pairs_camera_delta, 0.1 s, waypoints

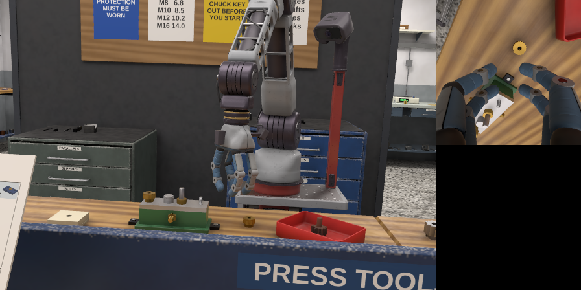R 35 98 1038, -4 99 16, 55 16 -82, 32, tips 18 -24 147, 18 24 147, -18 24 147, -18 -23 147. Camera 363, 3 -99 -17

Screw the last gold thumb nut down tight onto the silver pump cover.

position x=+39 y=+43 z=+7 rotation rx=+0.7 ry=-15.0 rz=-2.8 grip=-1 thumb thumb_x=+0 thumb_y=-1 thumb_z=+0 index index_x=+0 index_y=+0 index_z=+0 middle middle_x=+0 middle_y=-1 middle_z=+0 ring ring_x=+0 ring_y=+0 ring_z=+0
